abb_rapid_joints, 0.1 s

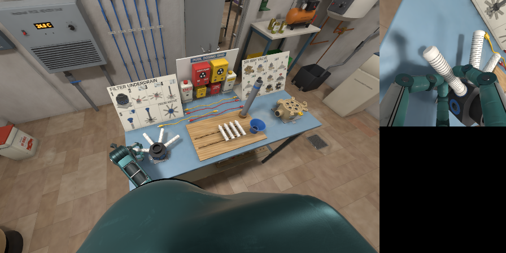R joints -20 11 101 4 -84 107, 515 84 910, 39 -45 -80, -17 -89 42, 12, tips 0 -7 145, 23 14 153, -7 4 147. Torso joints 755. Base. Head -26 55. Camera 97 -29 1639, 51 -25 -82, -44 -90 0
MoveAbsJ [-20.4,10.8,101.0,4.2,-84.0,106.9], vmax, fine, tool0;
g_MoveTo 11.7;
Set_thumb [0.0,-7.0,145.3];
Set_index [23.4,13.5,153.3];
Set_middle [-7.3,4.2,147.1];
Set_torso [755.3];
Set_base [0.0,0.0,0.0];
Set_head [-25.9,55.0];

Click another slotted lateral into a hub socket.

MoveAbsJ [-18.9,9.2,103.3,4.5,-85.2,105.9], vmax, fine, tool0;
g_MoveTo 16.0;
Set_thumb [1.0,5.9,136.9];
Set_index [-21.7,-13.5,115.3];
Set_middle [16.4,-4.6,128.2];
Set_base [0.1,0.0,0.0];
